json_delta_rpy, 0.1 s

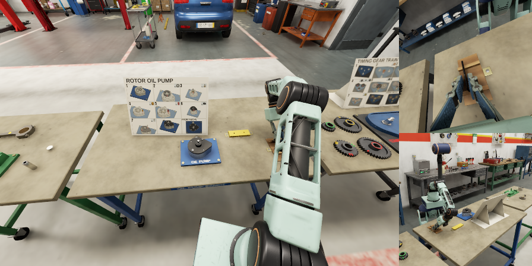R 522 -159 31, -59 -32 -74, -29 94 -17, 15. Base. Head 12 48. Camera -3 151 601, 66 14 -74, 21 -98 0

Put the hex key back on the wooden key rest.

{"arm": {"position": {"x": 3.6, "y": 1.8, "z": 3.9}}}
